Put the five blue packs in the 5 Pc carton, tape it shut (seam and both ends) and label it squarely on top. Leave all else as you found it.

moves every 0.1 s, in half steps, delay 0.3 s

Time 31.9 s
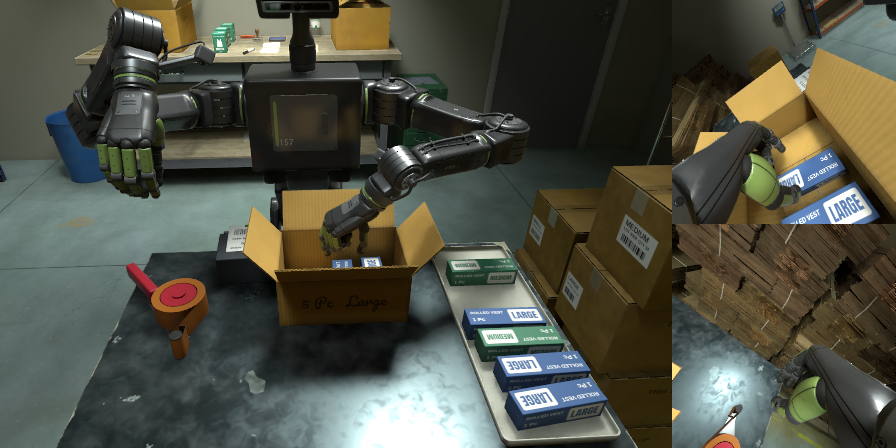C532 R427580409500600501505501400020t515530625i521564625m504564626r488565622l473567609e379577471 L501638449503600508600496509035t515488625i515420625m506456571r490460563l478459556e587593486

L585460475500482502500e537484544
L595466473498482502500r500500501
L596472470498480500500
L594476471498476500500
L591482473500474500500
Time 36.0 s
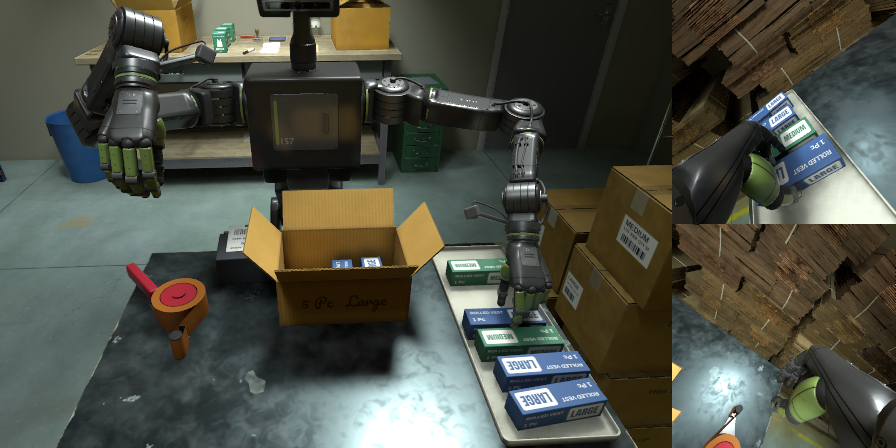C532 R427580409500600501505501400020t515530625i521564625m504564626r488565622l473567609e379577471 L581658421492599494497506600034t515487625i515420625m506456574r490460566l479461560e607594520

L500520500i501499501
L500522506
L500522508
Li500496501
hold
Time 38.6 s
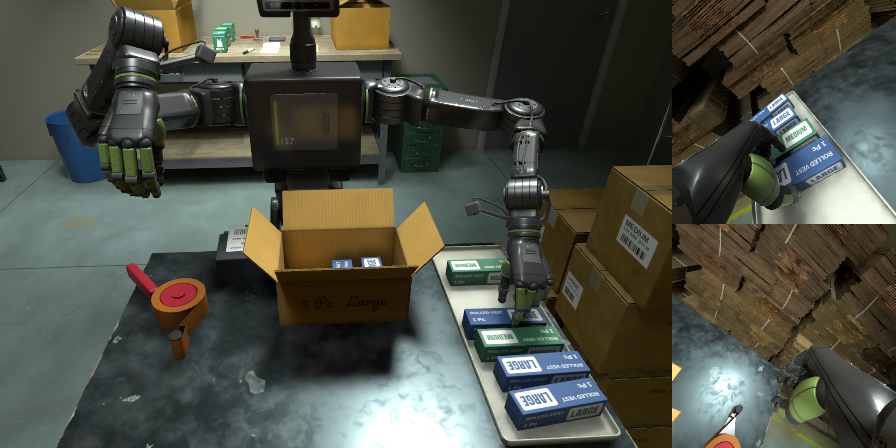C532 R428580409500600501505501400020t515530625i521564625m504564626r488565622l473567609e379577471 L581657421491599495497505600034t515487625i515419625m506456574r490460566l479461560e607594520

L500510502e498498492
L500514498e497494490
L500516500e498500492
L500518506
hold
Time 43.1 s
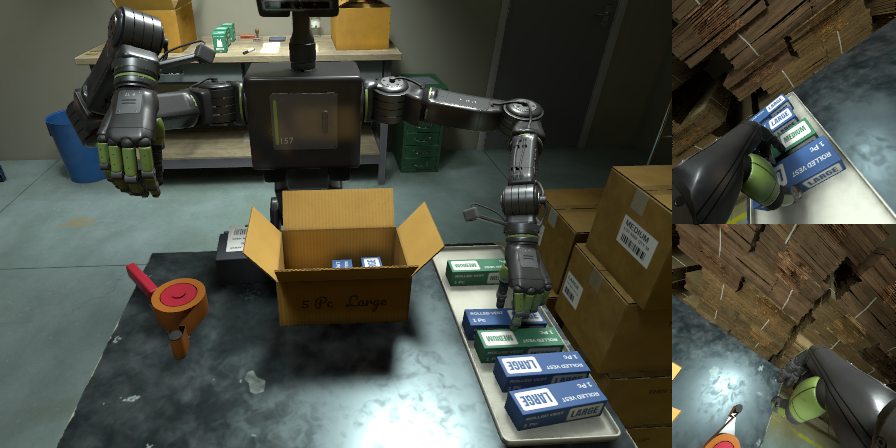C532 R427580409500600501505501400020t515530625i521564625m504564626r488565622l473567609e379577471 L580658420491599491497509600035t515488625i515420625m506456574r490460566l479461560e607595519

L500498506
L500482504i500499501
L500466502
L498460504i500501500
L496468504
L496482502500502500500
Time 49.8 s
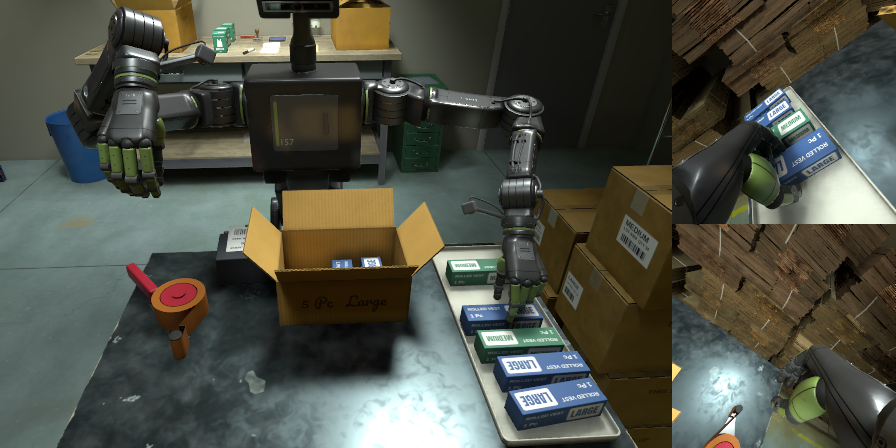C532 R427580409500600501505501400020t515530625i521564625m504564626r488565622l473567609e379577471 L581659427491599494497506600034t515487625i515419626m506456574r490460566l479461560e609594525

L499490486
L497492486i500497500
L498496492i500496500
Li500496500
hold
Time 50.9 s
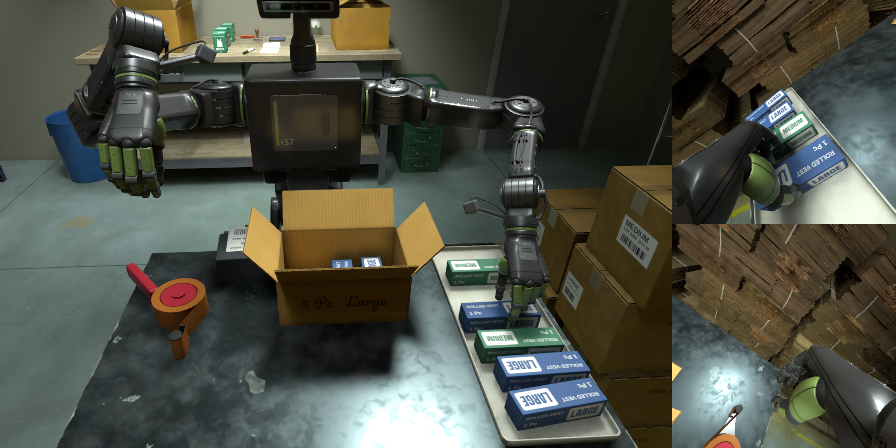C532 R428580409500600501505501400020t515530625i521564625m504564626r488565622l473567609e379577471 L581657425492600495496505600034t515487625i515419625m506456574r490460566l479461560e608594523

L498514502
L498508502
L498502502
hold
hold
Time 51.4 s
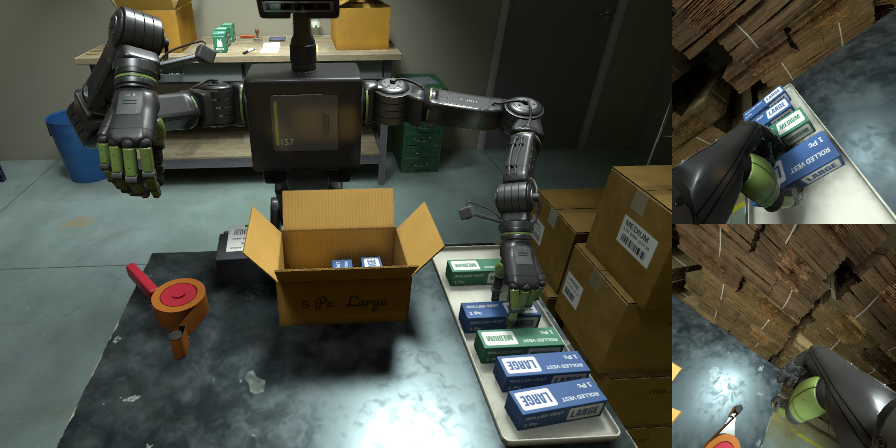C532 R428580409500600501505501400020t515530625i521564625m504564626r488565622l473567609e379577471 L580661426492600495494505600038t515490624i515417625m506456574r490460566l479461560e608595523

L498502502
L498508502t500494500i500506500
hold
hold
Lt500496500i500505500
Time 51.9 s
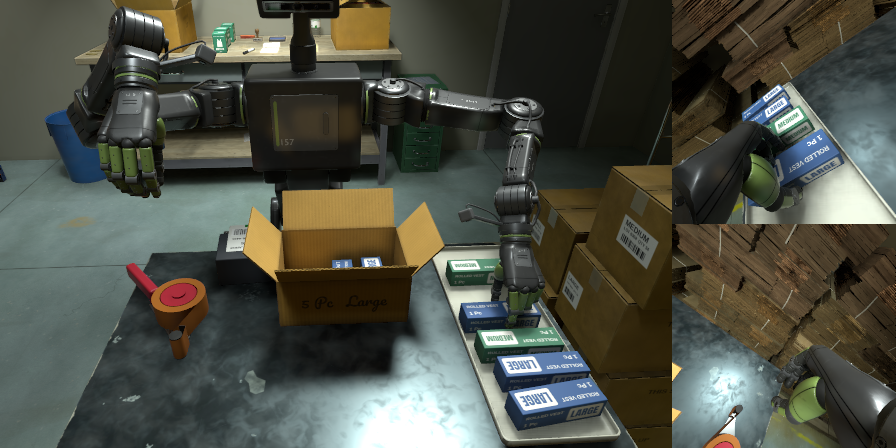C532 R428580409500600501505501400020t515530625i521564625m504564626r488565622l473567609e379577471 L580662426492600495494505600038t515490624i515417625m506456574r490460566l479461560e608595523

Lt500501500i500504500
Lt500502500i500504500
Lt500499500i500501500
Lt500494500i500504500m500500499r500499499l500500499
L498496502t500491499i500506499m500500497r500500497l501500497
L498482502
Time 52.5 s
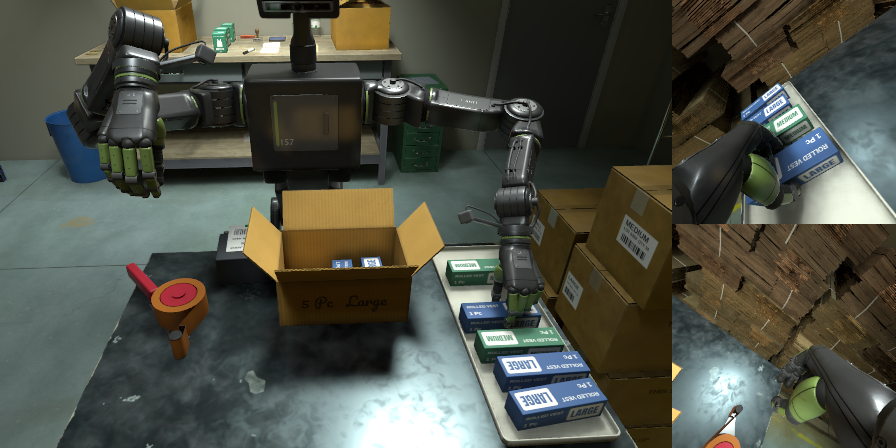C532 R428580409500600501505501400020t515530625i521564625m504564626r488565622l473567609e379577471 L580663426492600495494505600030t515486624i515426625m506456574r490460566l479461560e608595523

L498466502t501492499i501507499m500500497r500500497
L498442502500504500500m500500497r500500497l500500498
L498422502500510500500m500500497l500500498e502480506
L498410502500520500500t500493499m500500497r500500497l500500498e504474508
L498408502498528500500i500507499m500500497l500499498
L496412502500532500500
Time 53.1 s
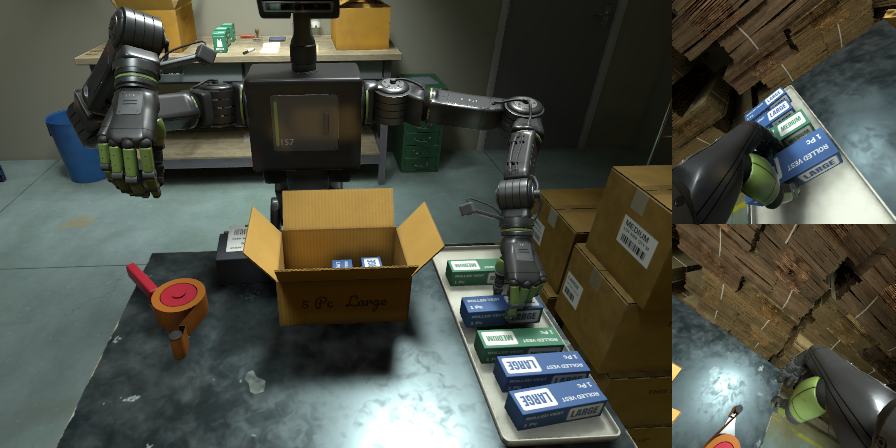C532 R428580409500600501505501400020t515530625i521564625m504564626r488565622l473567609e379577471 L580656426492600495495505600026t515483624i515426625m506456570r491460562l479461556e608594524

L492416502500536500500m500500497r499499498l500499498
L484420503500540500500
L476426505500540500500
L467434510500538500500
L461440512500538500500m500499500r500498499l500499499
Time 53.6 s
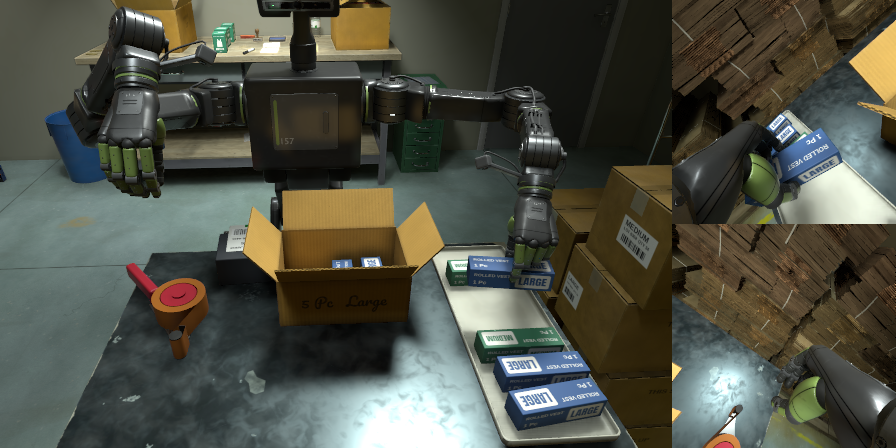C532 R428580409500600501505501400020t515530625i521564625m504564626r488565622l473567609e379577471 L580633426491600497520505598026t515483624i515426625m506456566r490460559l479460554e609589525

L451450513500538500500
L441460513500538500500
L431470516500538500500
L427476518500538500500e488490471
L425480520500538500500e486490467
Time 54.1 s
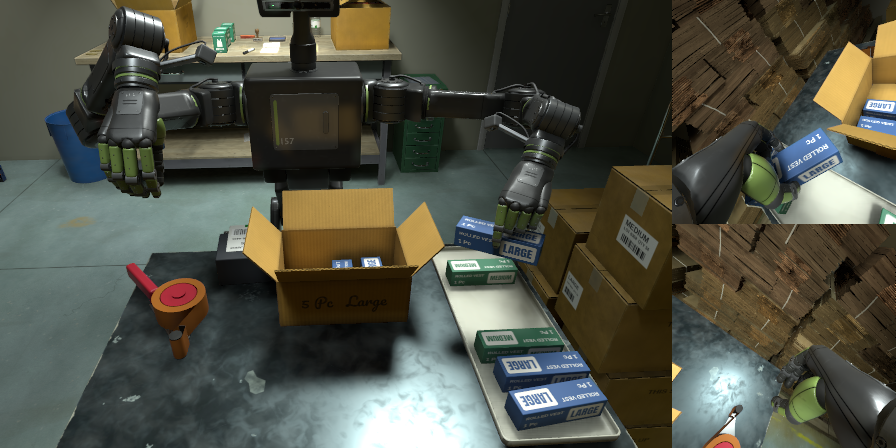C532 R428580409500600501505501400020t515530625i521564625m504564626r488565622l473567609e379577471 L571617428490600501554505584027t515483624i515426625m506455564r490458557l478459552e607586519

L423482520500538500500e484490465
L419490521500538500500
L417494519500536500500
L413500521500534502500
L407502523500530502500
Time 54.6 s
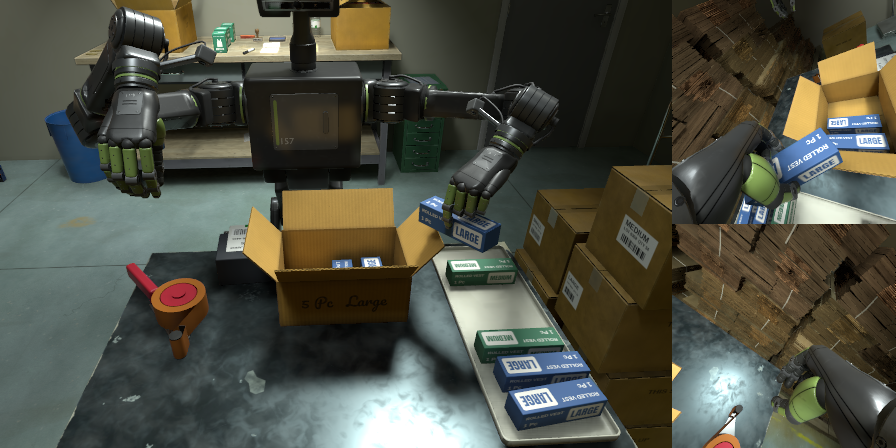C532 R427580409500600501505501400020t515530625i521564625m504564626r488565622l473567609e379577471 L551611432491600504580505560027t515483624i515426625m506455564r490458557l478458552e604584510

L403506524500524500500
L397508524500522500500e469494456
L395510526500520500500
L395510526500518500500
L395512526500518502500
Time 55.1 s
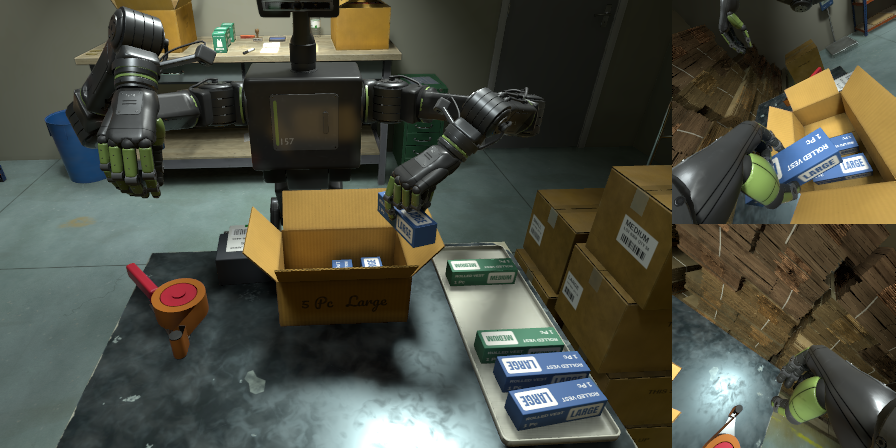C532 R427580409500600501505501400020t515530625i521564625m504564626r488565622l473567609e379577471 L527611438493599507594505533027t515483624i515426625m506455564r490458557l478458552e597584499

L395512526500518502500
L401510524500516500500e447498451
L411508523500514500500e447492457
L435504518498510502500
L461504512498508502500
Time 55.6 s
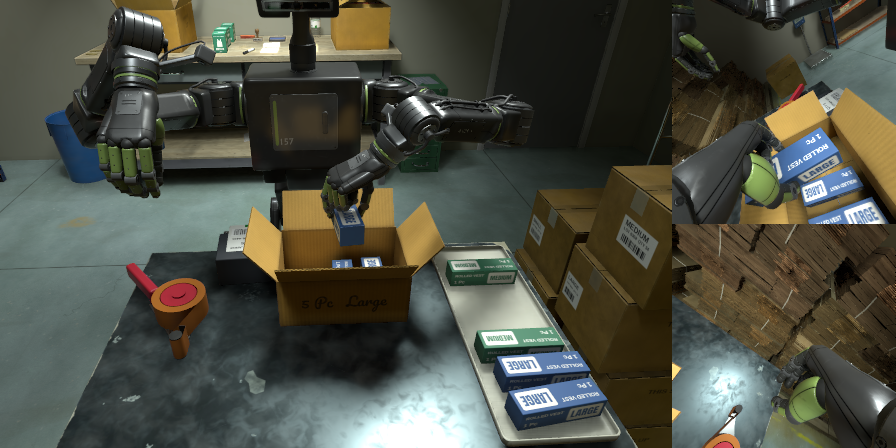C532 R427580409500600501505501400020t515530625i521564625m504564626r488565622l473567609e379577471 L498615444494599508599505515027t515483624i515426625m506455564r490458557l478458552e585583485

L482500507
L496498502
hold
hold
hold
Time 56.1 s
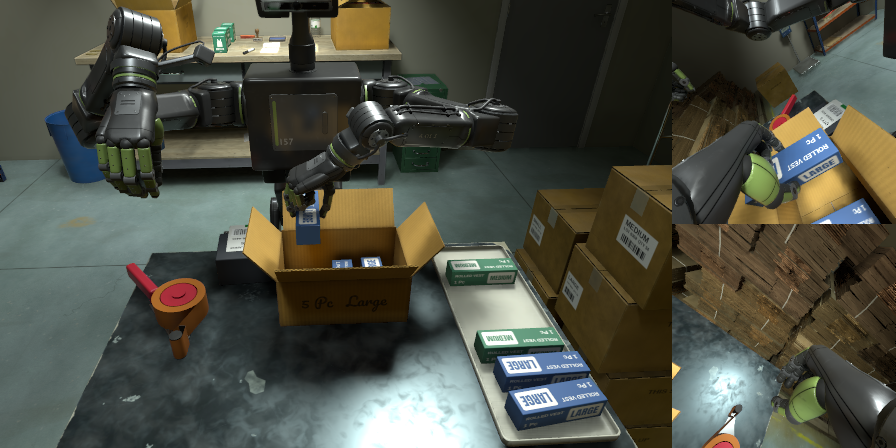C532 R427580409500600501505501400020t515530625i521564625m504564626r488565622l473567609e379577471 L482617448495599508600505506027t515483624i515426625m506455564r490458557l478458552e576583477

hold
L502498502
L504498502
hold
hold
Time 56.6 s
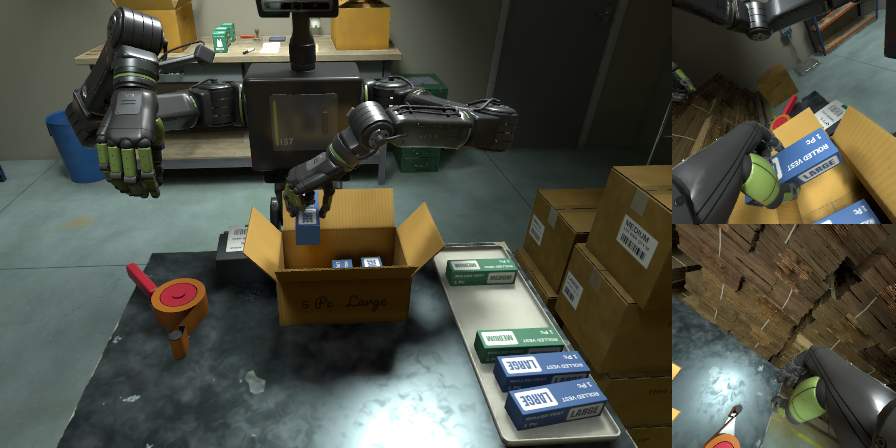C532 R427580409500600501505501400020t515530625i521564625m504564626r488565622l473567609e379577471 L482617448494599508600505506027t515483624i515426625m506455564r490458557l478458552e576583477

hold
L500514502500500498500
L500534502500502496500
L500562502502502494500
L500586502500502494500e494532494
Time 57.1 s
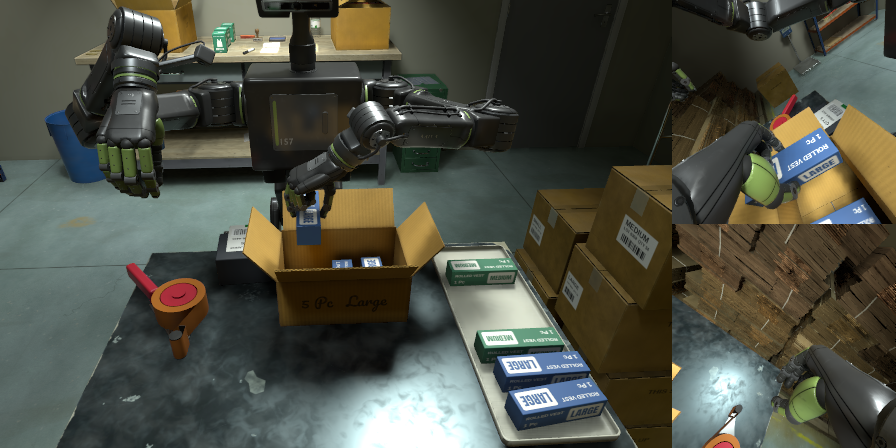C532 R427580409500600501505501400020t515530625i521564625m504564626r488565622l473567609e379577471 L483618448494599508600505506027t515483624i515426625m506455564r490458557l478458552e576583477

L500600502500502496500e494540496
L500602502e498548500
L500602502e498550502
L502594502t499493499i501508499
L502572500
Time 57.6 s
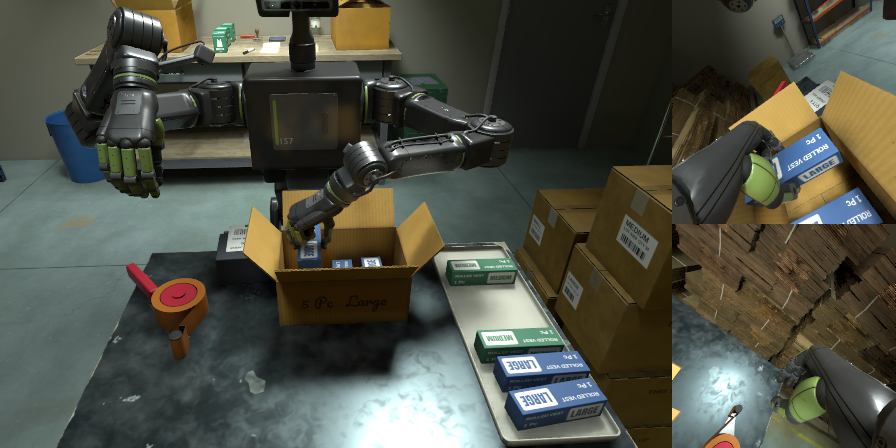C532 R427580409500600501505501400020t515530625i521564625m504564626r488565622l473567609e379577471 L483639448499600509600500504027t515483624i515426625m506455564r490458557l478458552e575590476

L500552502
L500530502
L500516502t501495499i501506499
Lt500498500i500502500
Lt500501500i500499500
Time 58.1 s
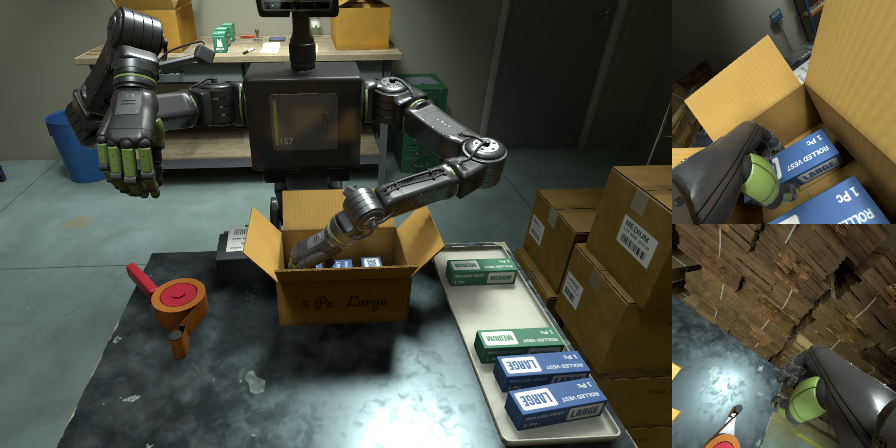C532 R427580409500600501505501400020t515530625i521564625m504564626r488565622l473567609e379577471 L483660448499600509600500504027t514483624i515427625m506455564r490458557l478458552e574602477

Lt500503500i500496500
Lt500503500i500496500
Lt500503500
Lt500501500i500497500
Lt501500500m500501505r500502503l501502503
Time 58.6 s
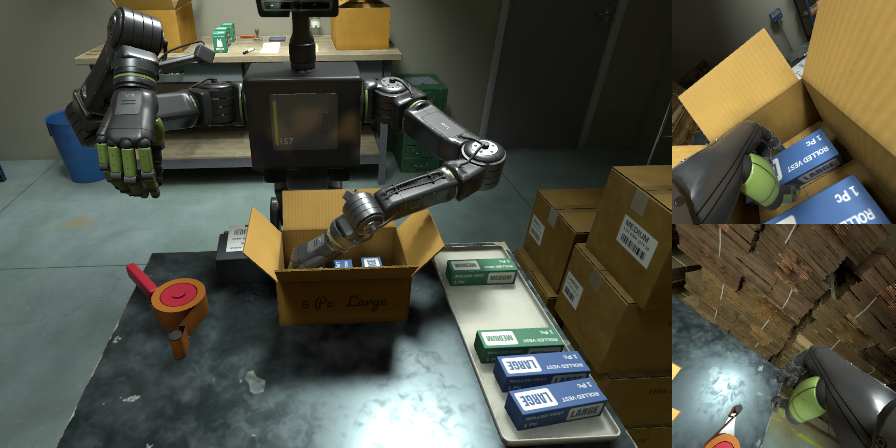C532 R427580409500600501505501400020t515530625i521564625m504564626r488565622l473567609e379577471 L483662448499600509600501504031t514485624i515424625m506455564r490458557l478458552e574603477

Lm500501507r500503504l500501503
Lm500501507r500502507l501503504
Lm500500505l500501504
Lm500500503l501501504
Lm500500502r500500502
L502496502r500500502
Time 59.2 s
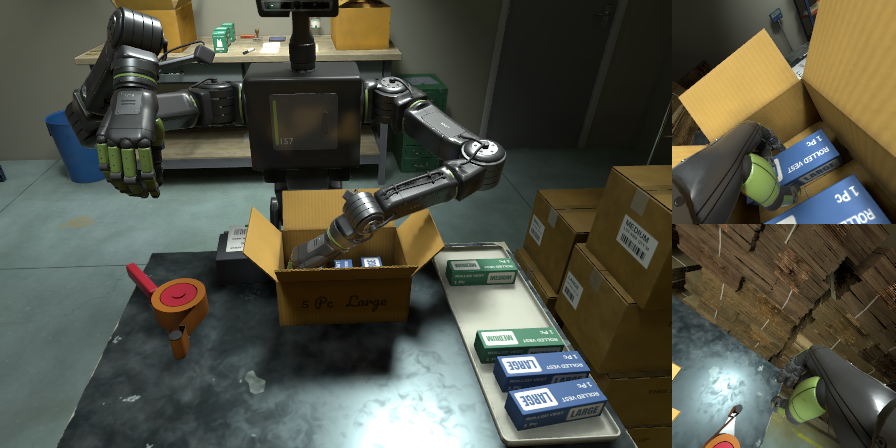C532 R427580409500600501505501400020t515530625i521564625m504564626r488565622l473567609e379577471 L483662448499600509600501504033t514487624i515421625m506456571r490460561l478460555e574603477

L502484502l500500501
L500468502
L500442502e504464496
L500418502500498500500t500499500i500501500e504456496
L502402504500496498500t501494500i501506500m500500499r500500498l500500499e504454498
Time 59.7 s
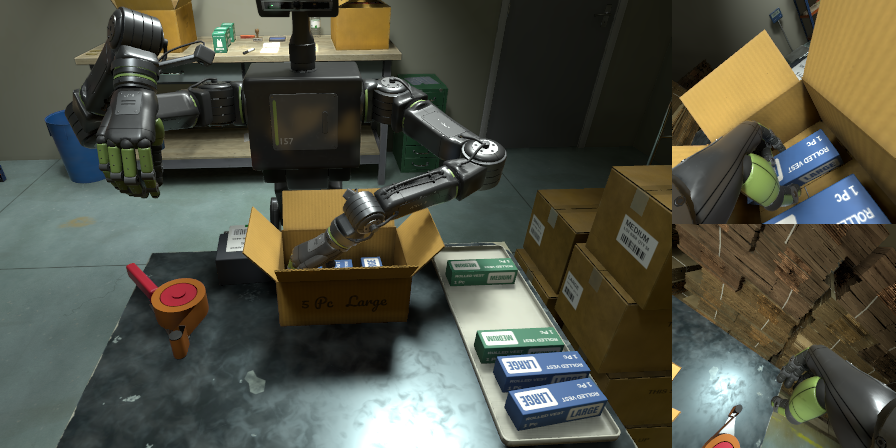C532 R427580409500600501505501400020t515530625i521564625m504564626r488565622l473567609e379577471 L483660448499600509600501504033t514487624i515420625m506456574r490460566l479461559e574603477

L504396502500494500500t500499500i500501500m500500501r500499500l501500500e506448500
L512402495500492500500
L525416489502488500500t500502500m500500501r500500501l500500501
L549436475500486500500
L570458466500488500500
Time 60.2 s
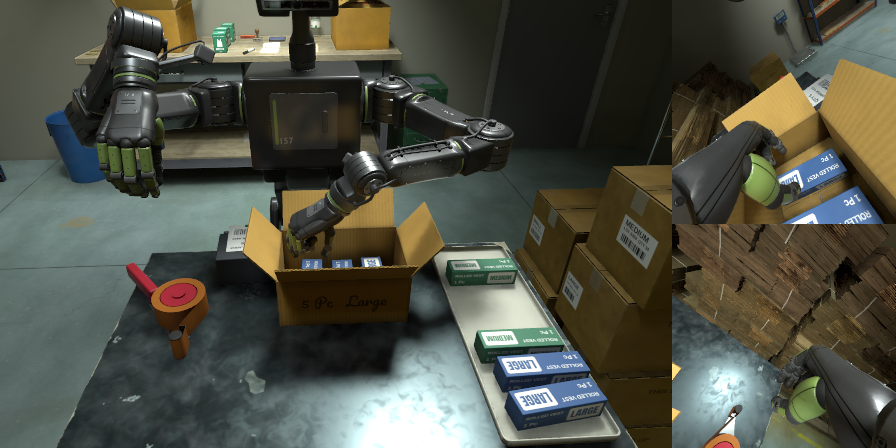C532 R427580409500600501505501400020t515530625i521564625m504564626r488565622l473567609e379577471 L483639448499600508600500507028t515483624i515424625m506456574r490460565l478461559e576591477

L584472457500488500500
L591478453500488500500e532496526
L593482451500488500500e527496524
L593482451500488500500e521492521
L593484453500488500500
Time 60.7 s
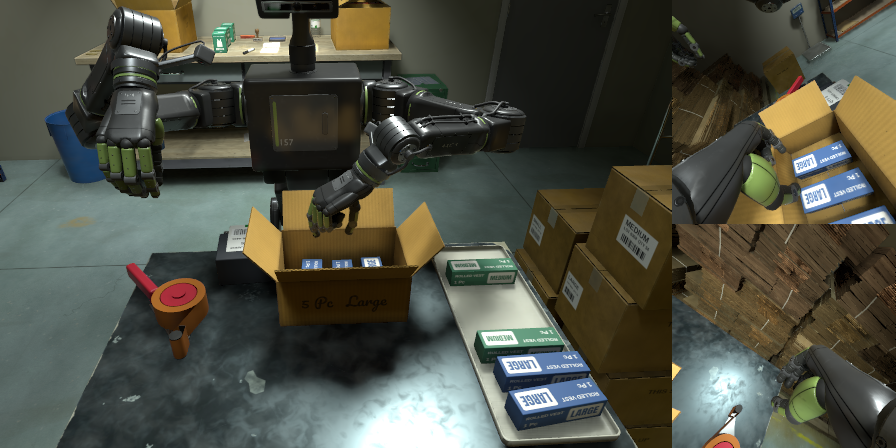C532 R427580409500600501505501400020t515530625i521564625m504564626r488565622l473567609e379577471 L498623440498600508598500519031t515485624i515422625m506457575r490460566l478461560e583585482

L591478451500488500500
L591482451500486498500
L589486451500484498500
L587490453500478500500
L584492455500472500500e504492508
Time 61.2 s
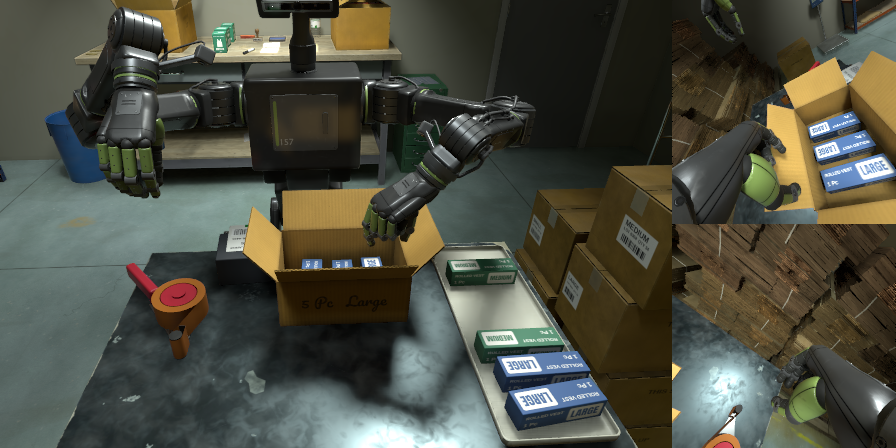C532 R427580409500600501505501400020t515530625i521564625m504564626r488565622l473567609e379577471 L523618426497600509595501530031t515485624i515422625m506457575r490460566l478461560e589584488

L584496457500468498500e504490508
L582500457500464498500
L582508455500462500500
L584512455500462500500
L584514455500464498500
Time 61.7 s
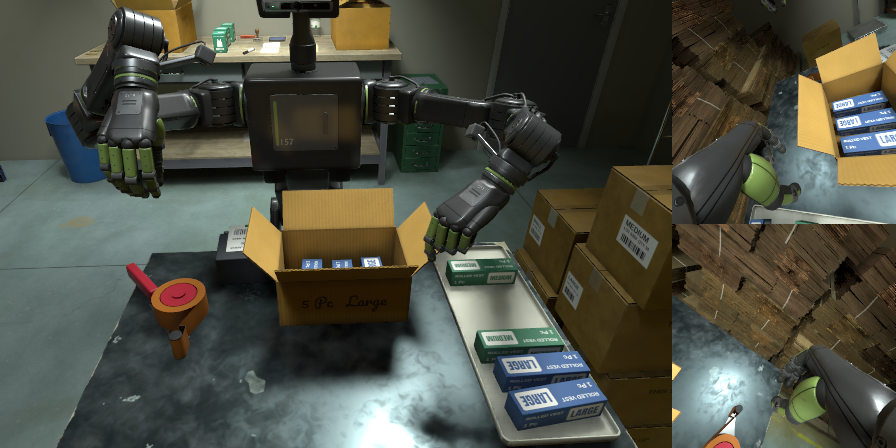C532 R427580409500600501505501400020t515530625i521564625m504564626r488565622l473567609e379577471 L547616413495600508586500551031t515485624i515422625m506457575r490460566l478461560e590583490

L583518453500464498500
L578526457498462498500
L568532462498462498500
L556540471500462500500
L545550477500462500500
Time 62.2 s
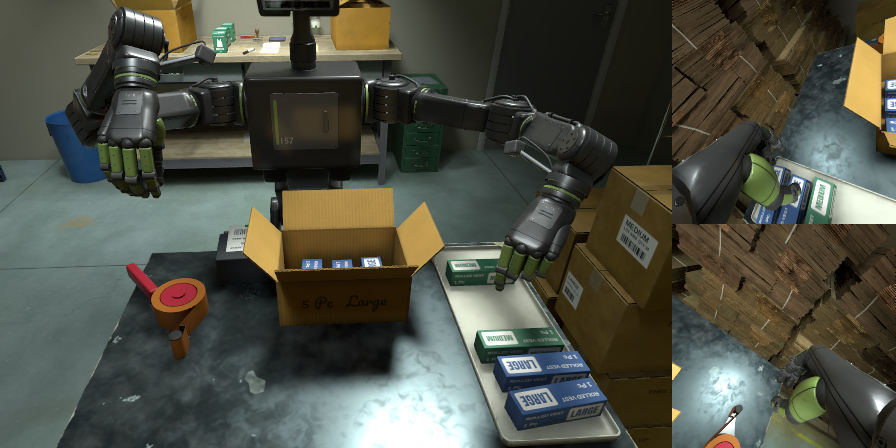C532 R427580409500600501505501400020t515530625i521564625m504564626r488565622l473567609e379577471 L571620400493600506563500578031t515485624i515422625m506457575r490460566l478461560e588584488

Re504500498 L533556484500464498500e504516504
L523558489500464498500
L514556493500462500500
L506556498500462500500
L502552502500466498500
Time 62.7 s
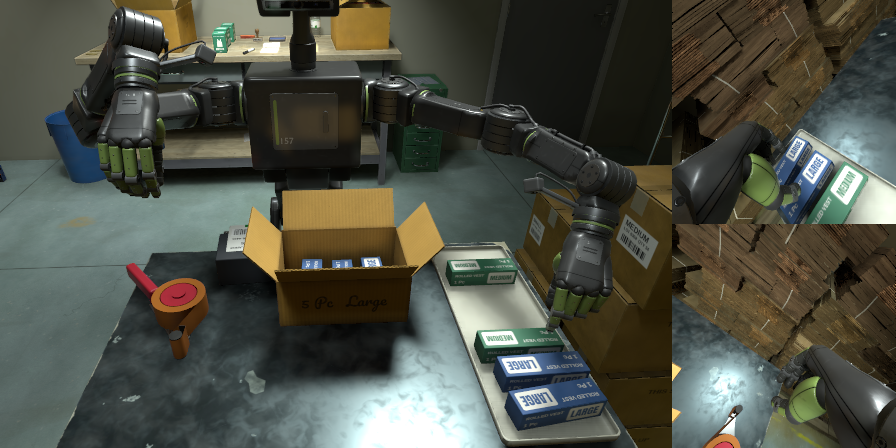C532 R427580409500600501505501400020t515530625i521564625m504564626r488565622l473567609e379577471 L586633391491600503532500595031t515485624i515422625m506457575r490460566l478461560e587588486

L498546502500470500500
L498532502500476500500
L496520502500484500500
L498508502
hold
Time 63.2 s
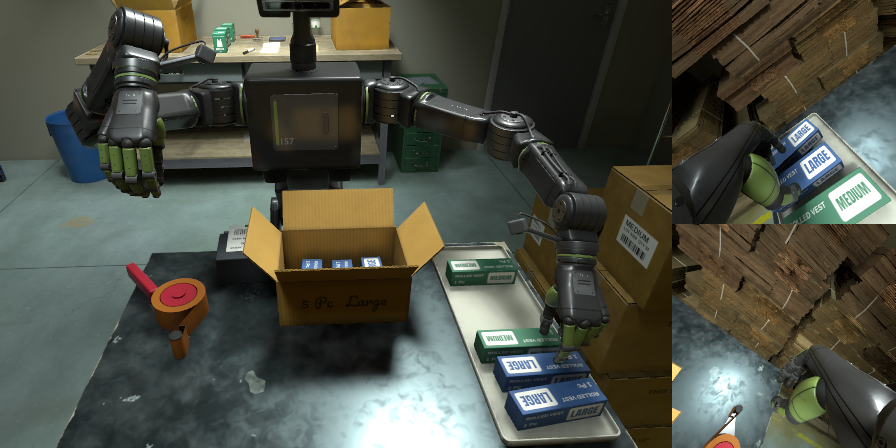C532 R427580409500600501505501400020t515530625i521564625m504564626r488565622l473567609e379577471 L588648390491600500500500600031t515485624i515422625m506457575r490460566l478461560e591592490

hold
hold
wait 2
L496494502
hold
hold
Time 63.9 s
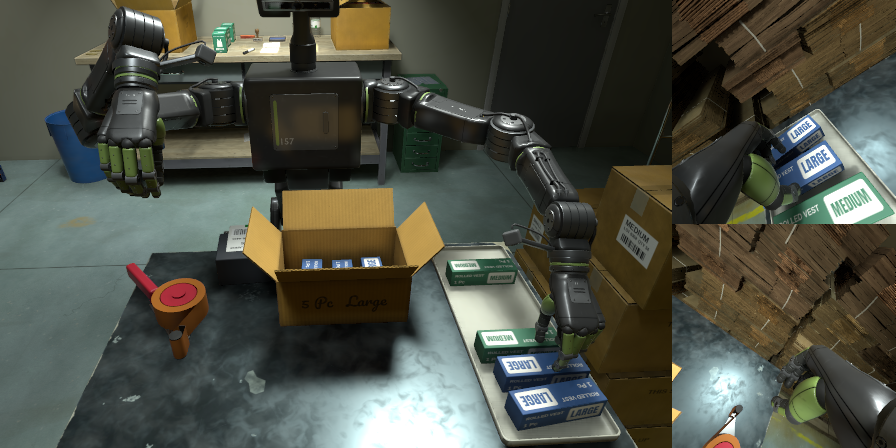C532 R427580409500600501505501400020t515530625i521564625m504564626r488565622l473567609e379577471 L588651390491600500493500600031t515485624i515422625m506457575r490460566l478461560e591593490

hold
L500502502
L500508504500498498500
L498514504
L500516504500498500500
L500514502500498500500
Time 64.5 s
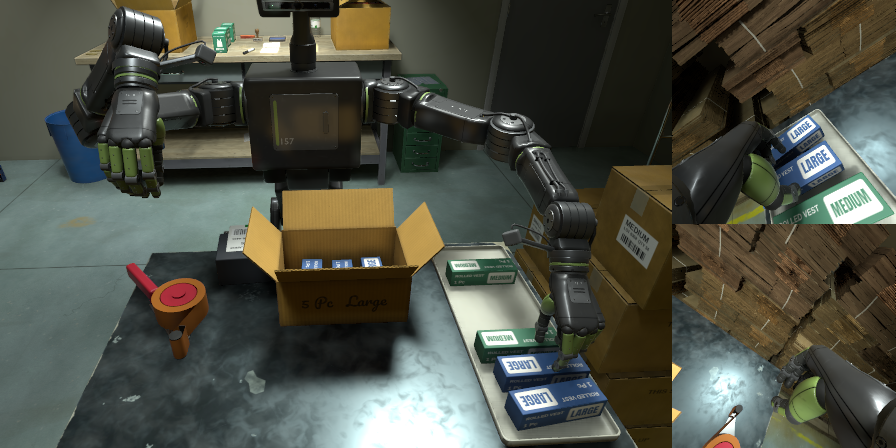C532 R427580409500600501505501400020t515530625i521564625m504564626r488565622l473567609e379577471 L588652390491600500493500600031t515485624i515422625m506457575r490460566l478461560e591593490

L500512502
L498512504e496498492
L498514502e494500492
L498510502e496506496
L498508502
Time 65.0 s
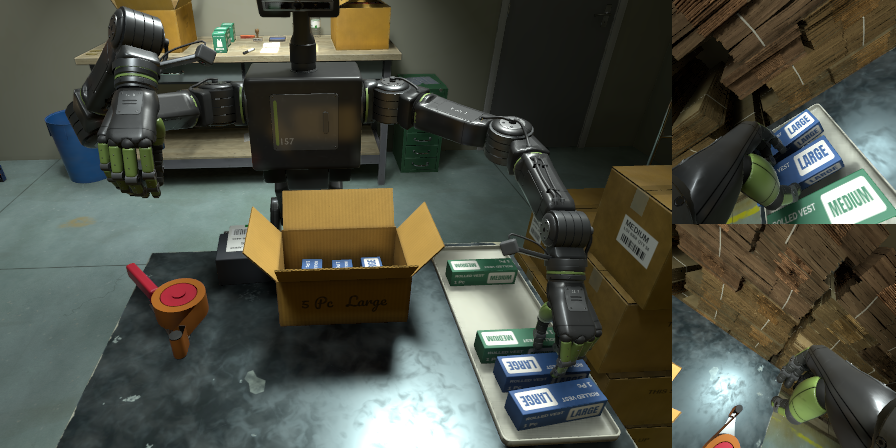C532 R427580409500600501505501400020t515530625i521564625m504564626r488565622l473567609e379577471 L589656390492600500492500600031t515485624i515422625m506457575r490460566l478461560e591595490

L498502502
L498498502
hold
hold
L498504502
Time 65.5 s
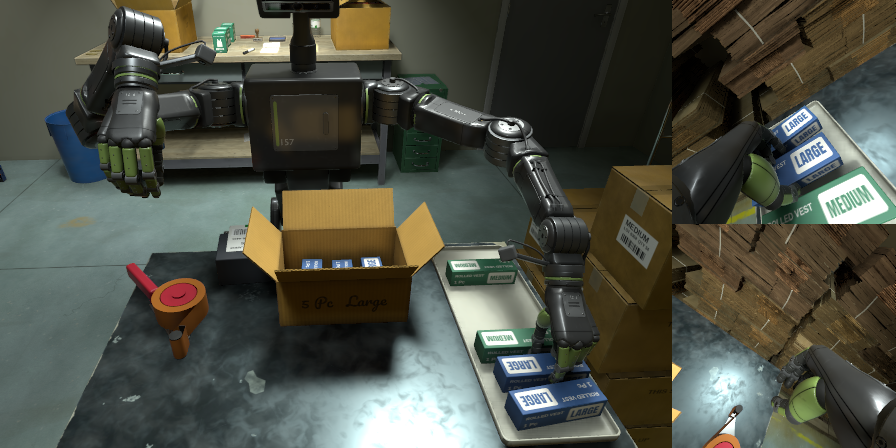C532 R427580409500600501505501400020t515530625i521564625m504564626r488565622l473567609e379577471 L588659390492600499492500600031t515485624i515422625m506457575r490460566l478461560e590595490

L498510502
L498510502
L500510504i500498500
L500508504
hold
Li500498500
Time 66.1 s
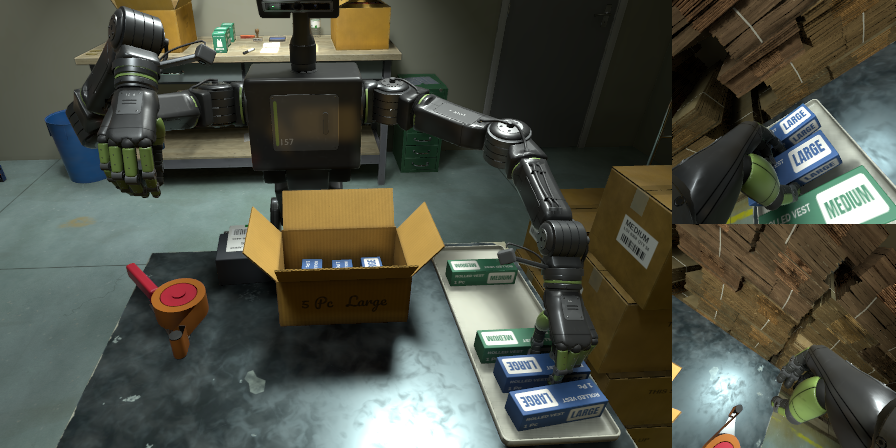C532 R427580409500600501505501400020t515530625i521564625m504564626r488565622l473567609e379577471 L588661390492600499492500600030t515485624i515423625m506457575r490460566l478461560e590596490

Lt500495500i500504500
Li500505500
hold
Lt500499500i500501500
Lt500494499i500505499m500500498r500500498l501499498
Lt501493499i501506499m500500497r500500497
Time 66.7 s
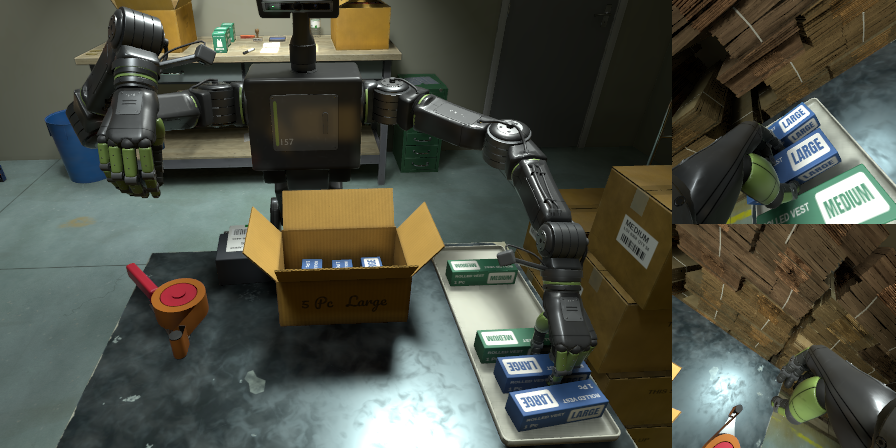C532 R427580409500600501505501400020t515530625i521564625m504564626r488565622l473567609e379577471 L588662390492600499492500600027t515482624i515424625m506457575r490460566l478461560e590597490

L498498502i501507499m500500497l501499497
L498486502t500493499m500500497r500500497
L498468502m500500497r500500497l500500498
L498440502500504500500m500500497r500500497l500500498
L498420502500510500500
L496410502500518500500m500500497r500500497l500499498
L498410502498526500500
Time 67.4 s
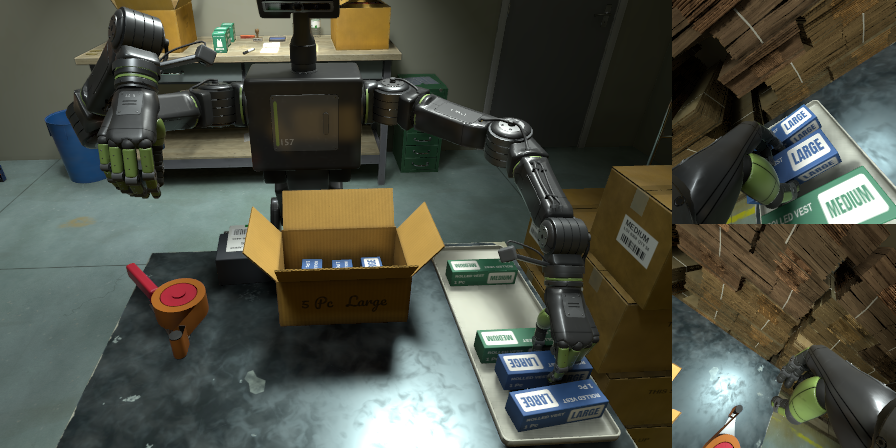C532 R428580409500600501505501400020t515530625i521564625m504564626r488565622l473567609e379577471 L589658390492600500492500600026t515481624i515425625m506456570r490460562l479460556e590596490

L494412502498534500500
L492418504500538500500m500499498r500499499l500499498e479474479
L484422509500538500500e477468477
L477428513500536500500
L467434520500538500500t501493499m500500499r499499499
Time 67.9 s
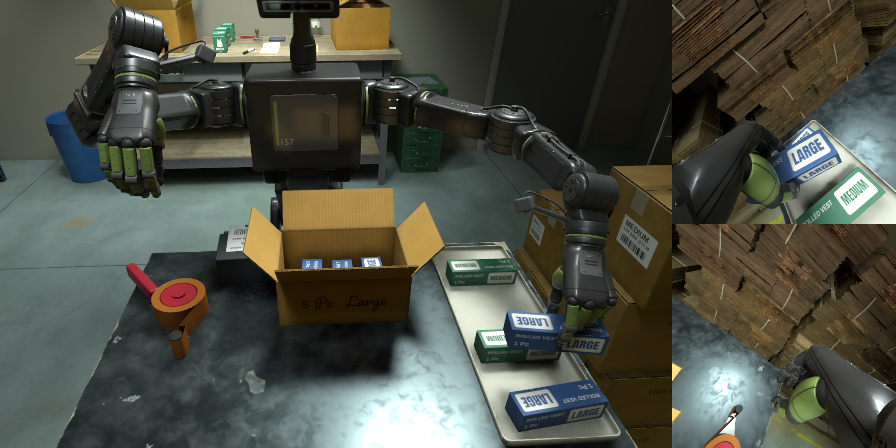C532 R428580409500600501505501400020t515530625i521564625m504564626r488565622l473567609e379577471 L588635390492600501515500599026t515481624i515425625m506456566r490460559l478459554e590589490

L457436524498538500500
L444448533500538500500
L432458540500536500500
L420466545500536500500
L413474551500538500500e511492511
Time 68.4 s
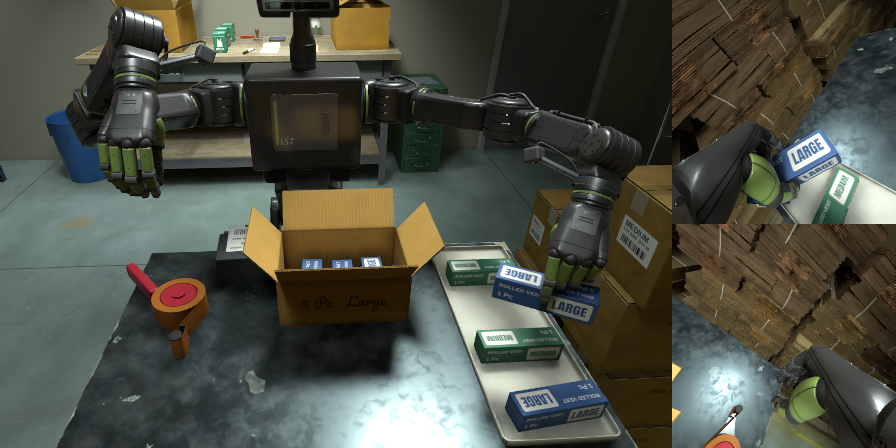C532 R427580409500600501505501400020t515530625i521564625m504564626r488565622l473567609e379577471 L580618395493600504548500588026t515481624i515425625m506456565r490458557l478458552e587582486

L411478551500538500500
L411482551500536500500
L413486549500536500500
L415492549502536500500
L415496547502534502500e491500490
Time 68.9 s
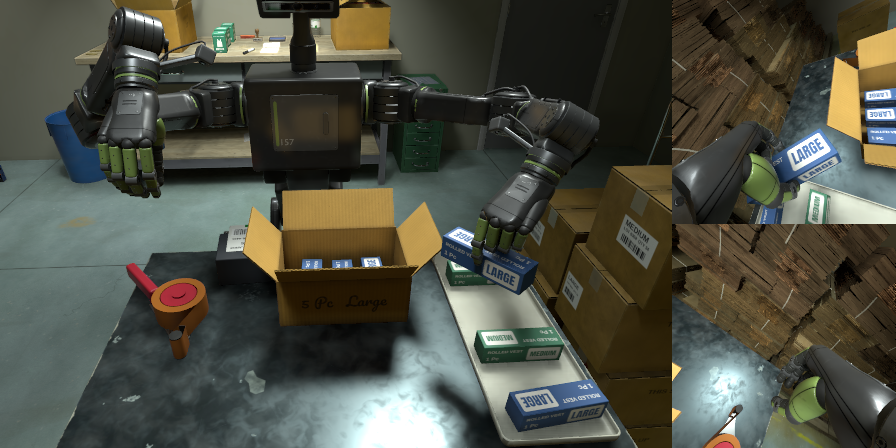C532 R427580409500600501505501400020t515530625i521564625m504564626r488565622l473567609e379577471 L558611407495600506576499565026t515481624i515425625m506456564r490458557l478458552e590580490

L415500547500532502500e491500490
L413504549500528500500e492500492
L409506551500522500500
L407506553500518500500
L407508553500516502500
